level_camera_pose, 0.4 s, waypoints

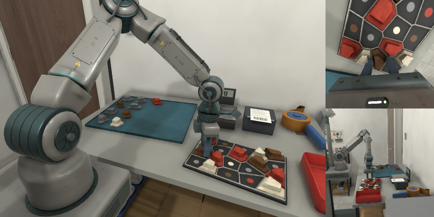R 145 423 552, 0 100 -1, 3 -1 -100, 38. Base. Camera 455, 0 43 90, 100 1 0
R536606388500600499503499400038 B500500500

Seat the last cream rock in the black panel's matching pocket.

R533597390500600499507499400038
